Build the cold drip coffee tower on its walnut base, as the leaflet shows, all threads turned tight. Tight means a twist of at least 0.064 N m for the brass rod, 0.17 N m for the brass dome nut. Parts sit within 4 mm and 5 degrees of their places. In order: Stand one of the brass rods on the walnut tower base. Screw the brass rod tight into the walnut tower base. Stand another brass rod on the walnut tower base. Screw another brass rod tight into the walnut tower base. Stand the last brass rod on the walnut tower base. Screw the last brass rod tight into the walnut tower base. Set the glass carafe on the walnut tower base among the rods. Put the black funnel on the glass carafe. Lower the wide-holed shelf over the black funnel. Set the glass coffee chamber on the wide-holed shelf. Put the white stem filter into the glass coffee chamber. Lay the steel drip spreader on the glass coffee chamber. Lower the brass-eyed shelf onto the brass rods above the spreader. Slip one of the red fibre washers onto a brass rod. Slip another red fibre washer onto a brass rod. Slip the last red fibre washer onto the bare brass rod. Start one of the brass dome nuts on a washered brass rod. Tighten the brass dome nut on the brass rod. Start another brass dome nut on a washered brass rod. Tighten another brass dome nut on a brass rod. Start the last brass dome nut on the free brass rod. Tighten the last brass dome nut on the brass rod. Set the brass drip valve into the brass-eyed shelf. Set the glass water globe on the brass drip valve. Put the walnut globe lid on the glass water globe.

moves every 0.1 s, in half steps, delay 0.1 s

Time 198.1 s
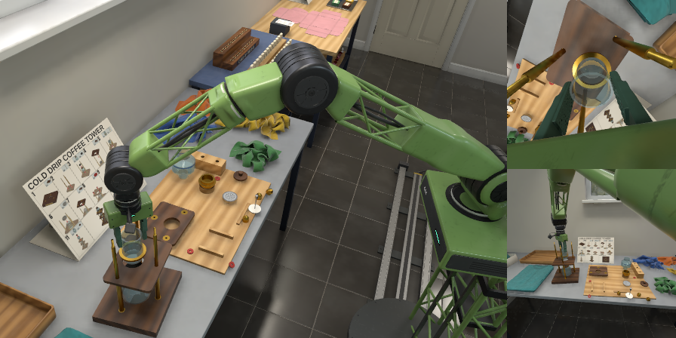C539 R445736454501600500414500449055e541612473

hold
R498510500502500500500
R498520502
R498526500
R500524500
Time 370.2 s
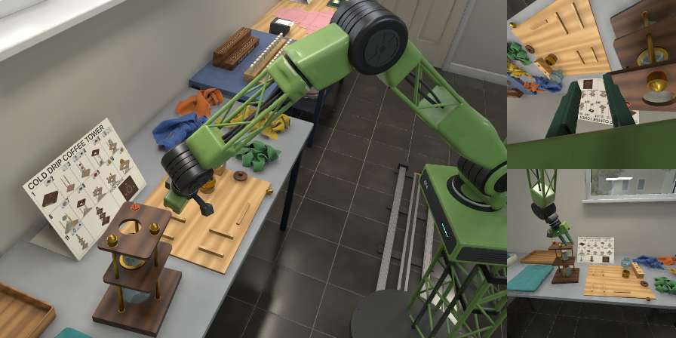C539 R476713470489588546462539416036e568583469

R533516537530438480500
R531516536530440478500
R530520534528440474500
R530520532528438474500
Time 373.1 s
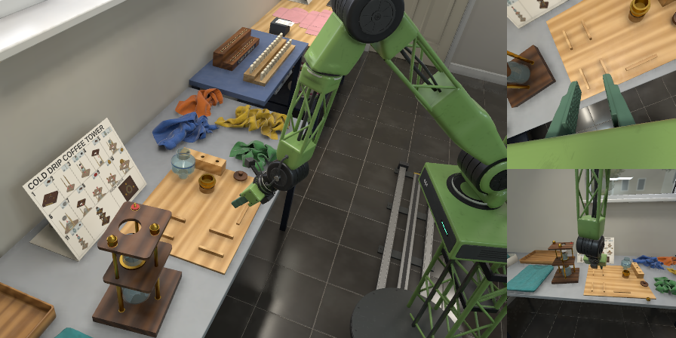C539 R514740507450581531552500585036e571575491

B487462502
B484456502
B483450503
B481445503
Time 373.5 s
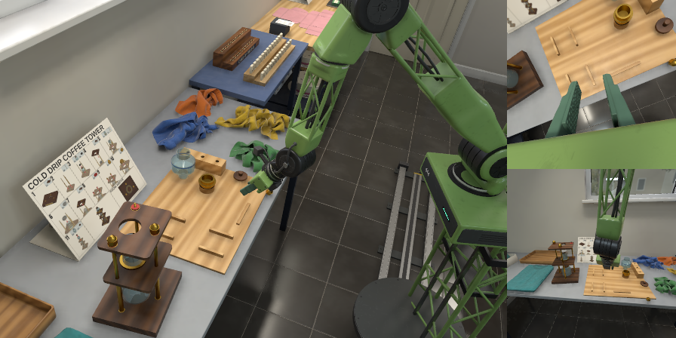C539 R521739523449581530551500586036e577575506

B478441502
B477437502
B477435503
B477435503
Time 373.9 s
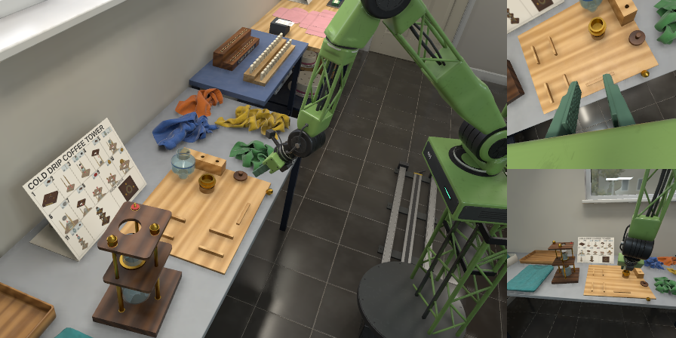C539 R531740547449581530551500586036e586575530

B477436503
B477438503
B477440503
B479444503
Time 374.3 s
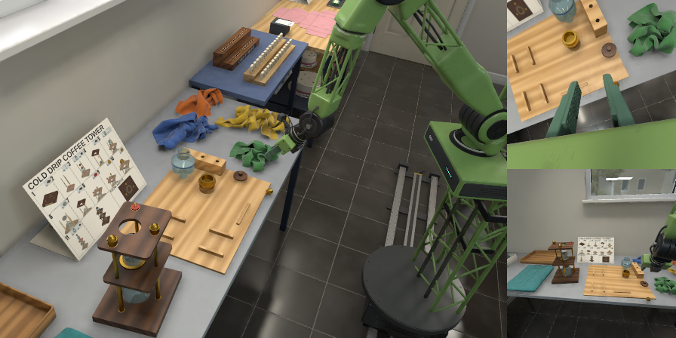C539 R541740573449581529550500587036e597575557

B481449502
B483455502
B486461502
B488469502
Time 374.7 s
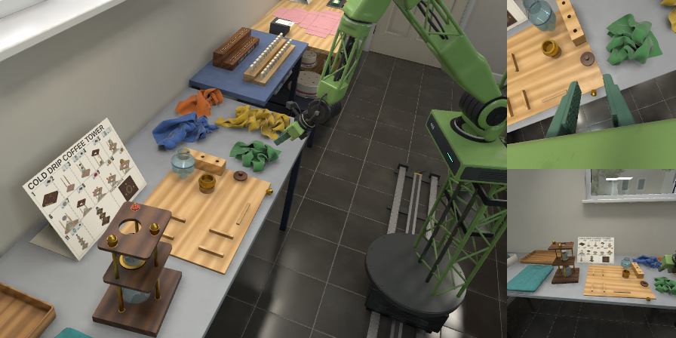C539 R550739593449581529549500587036e606575578

B491477501
B495485500
hold
hold
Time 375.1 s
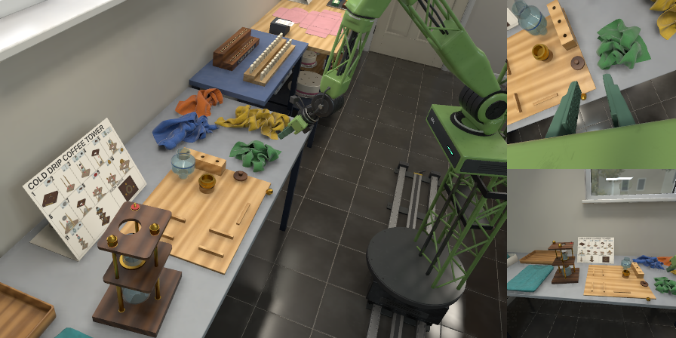C539 R553740602449581529549500587036e610575589

hold
hold
hold
hold
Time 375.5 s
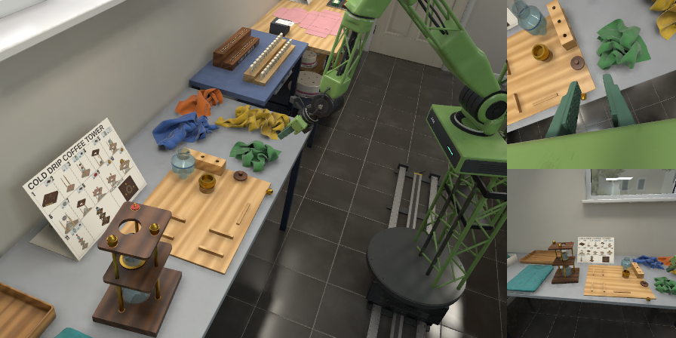C539 R553740602449581529549500587036e610575589

hold
R501518492
R501540482
R498574468
R499600454
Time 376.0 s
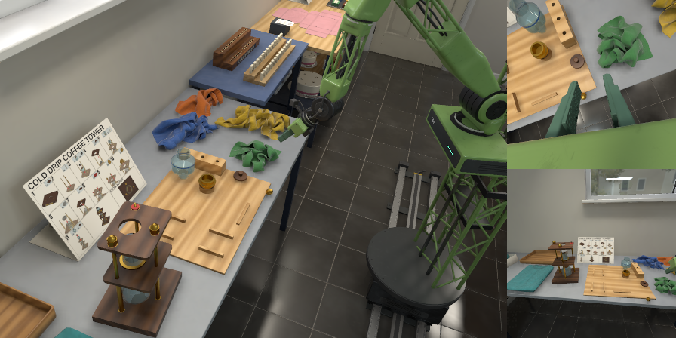C539 R553742601449581529549500587036e608579587

R500618446
R502622444
R504620446
R502612450
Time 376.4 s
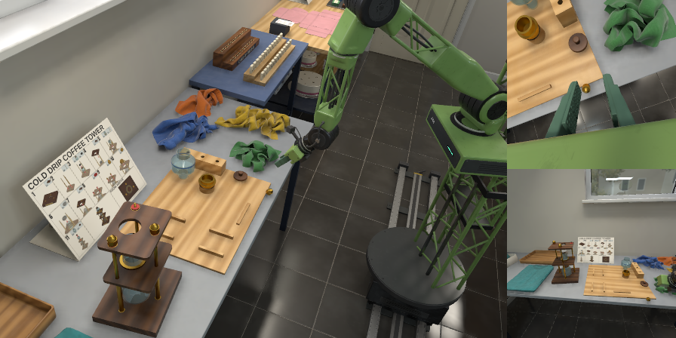C539 R553768589449581529549500587036e595601574

R501582464
R502550476
R501522490
hold
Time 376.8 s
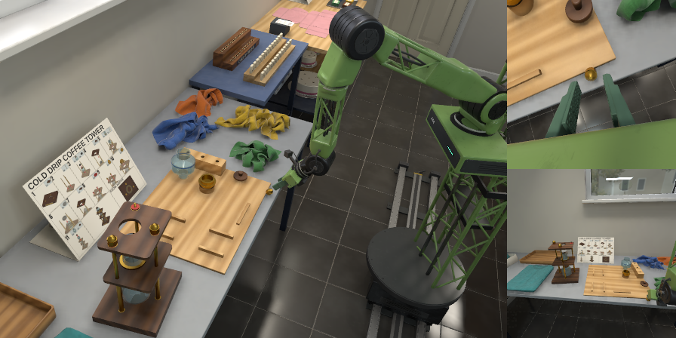C539 R554786581449581529549500587036e589619563

R500500500
hold
hold
hold
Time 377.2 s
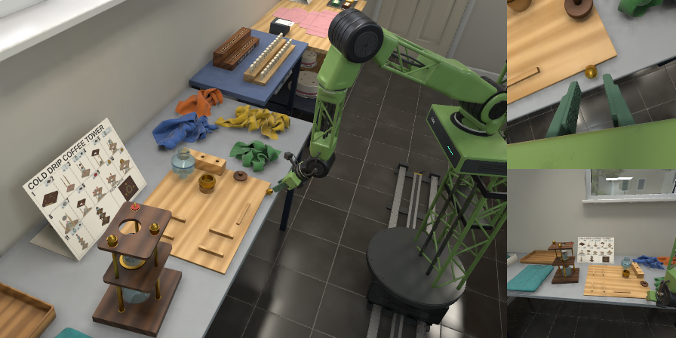C539 R554787581449581529549500587036e588620563

R498498500
hold
hold
hold
R496512502
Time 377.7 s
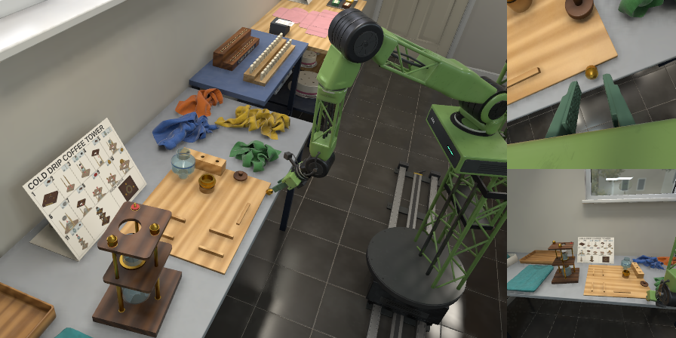C539 R554787581449581529549500587036e588620563

R489524507498498498500
R479536510
R475540514500498500500
R479536512
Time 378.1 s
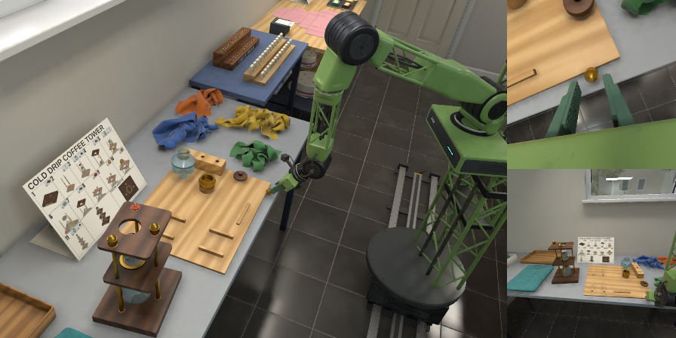C539 R552790581449581528548500587036e586624565

R483526511
R490516505
R494510502
hold
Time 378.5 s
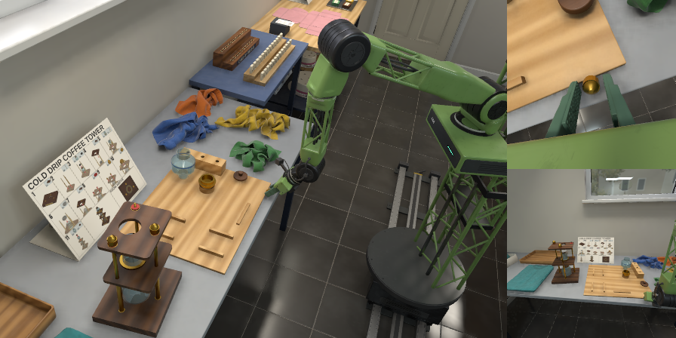C539 R547798584449581528548500588036e583631567

R500500502
R500500500500500500464
R500500500
hold
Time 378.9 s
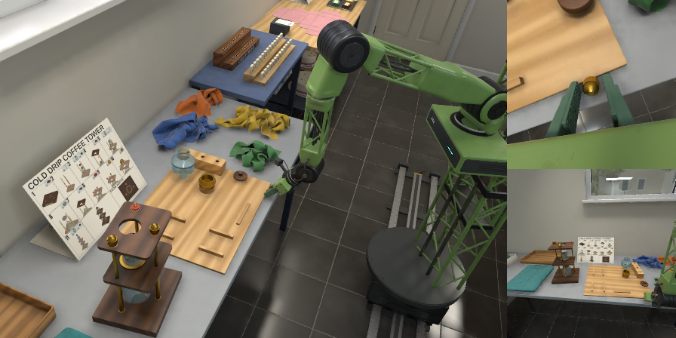C539 R547798584449581528548500588034e582631568

hold
hold
hold
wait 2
R500484500
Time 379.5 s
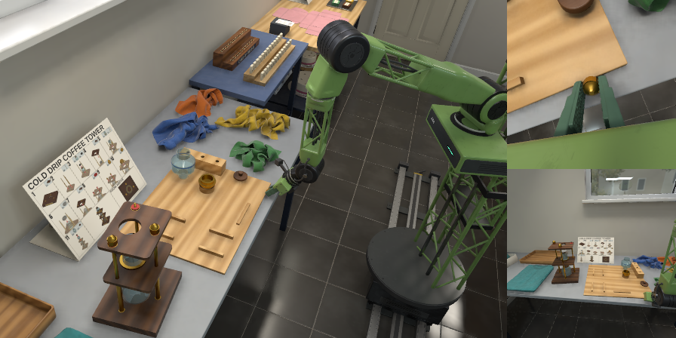C539 R547798584449581528548500588022e582631568

R498466500
R486446501508500503500
R470436504516502507500
R450426504523504508500
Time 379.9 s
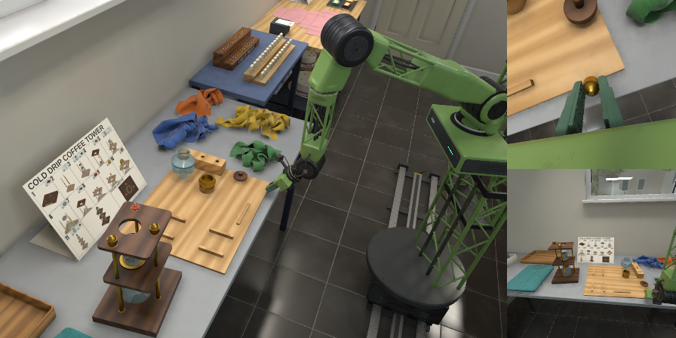C539 R546791584448580530548498588022e585625568

R435420505531504508500
R427418505536508503500
R425418504534512499500
R428422503529512492500
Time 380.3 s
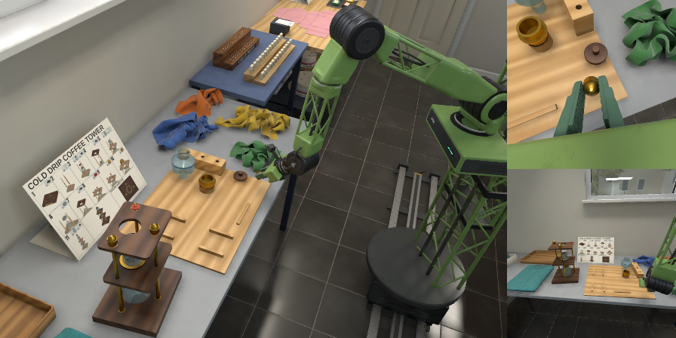C539 R535777585445571544550485585022e590617564

R434428497523512486500
R438430493515512481500
R443432488508510477500
R447436482504508472500
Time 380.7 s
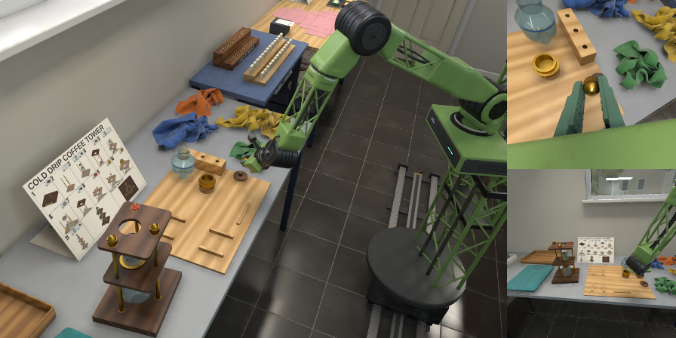C539 R520760585456565562556465575022e592613562

R452438476498506472500
R452438468492502469500
R455436464488500467500
R453436454482498467500
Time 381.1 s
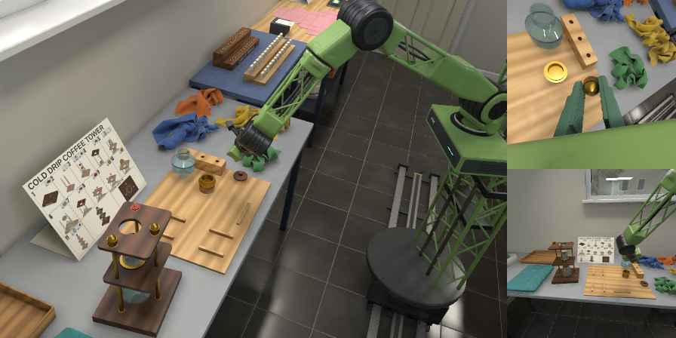C539 R508746581473571565551453572022e593610564

R454436444474492466500
R454432438468486468500
R455430430460478471500
R454432424452472472500
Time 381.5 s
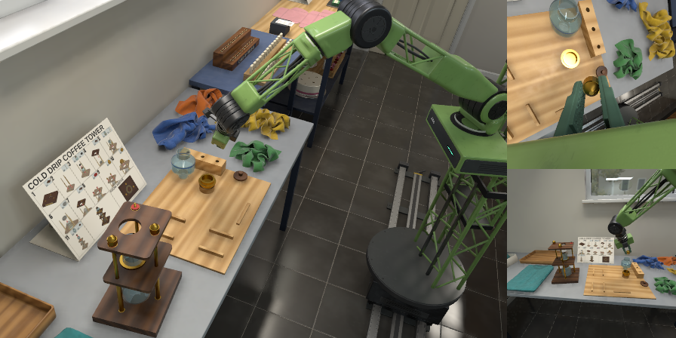C539 R497730568493586550534455583022e592610567

R454428422447464480500
R452432422445460488500
R464444441456466493500
R475466462470476498500
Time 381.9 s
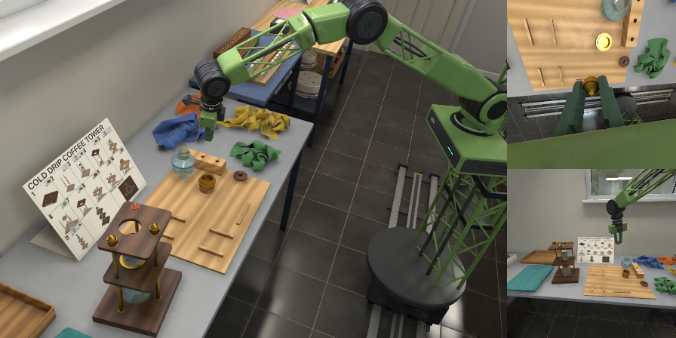C539 R487714551500599514505486599022e590610573

R489486481484488501500
hold
R500502502
hold
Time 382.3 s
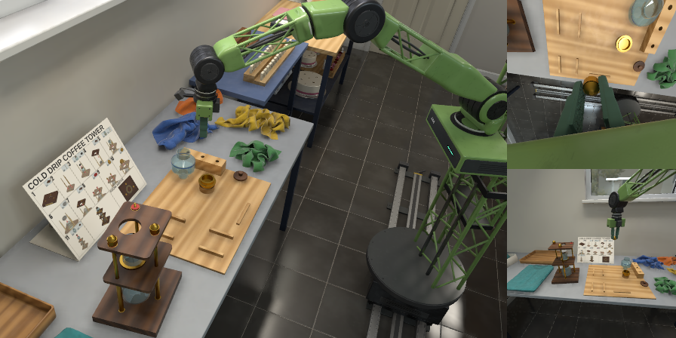C539 R484710546500600500494500600022e590610575

R500500500 B500501500
B501505500
B504512499
B509521498
